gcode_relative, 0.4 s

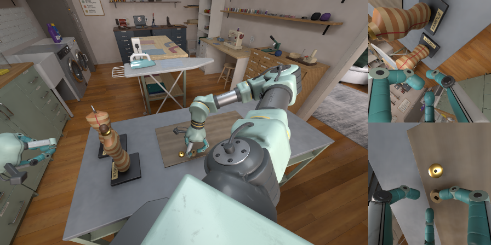R 237 -432 42, -2 24 -97, 6 -97 -24, 42, tips 0 -29 133, 25 15 132, -25 15 133. L 562 -74 243, 24 -59 -77, -29 71 -64, 9, tips 0 0 147, 17 -9 108, -16 -10 108. Base. Head -59 42. Camera 68 -74 594, 38 -63 -67, -85 -52 0

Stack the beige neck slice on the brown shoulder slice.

T1 G91 G1 X0.4 Y-0.6 Z-23.7 A0.0 B0.1 C-0.9 S42.5
T2 G91 G1 X0.0 Y0.0 Z0.0 A0.0 B0.0 C0.0 S9.6
